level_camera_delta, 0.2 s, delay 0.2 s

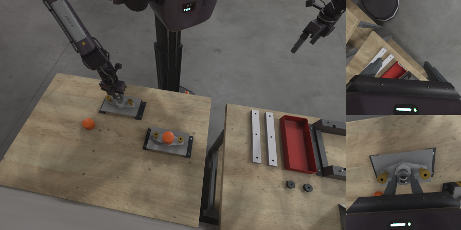R -277 786 515, 0 100 -1, 98 0 -21, 33. L 588 546 638, 0 100 0, 88 0 48, 110. Base. Camera 896, 1 89 46, 100 -1 0

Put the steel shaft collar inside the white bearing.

R500510499501500500490 L500500500 B500500500
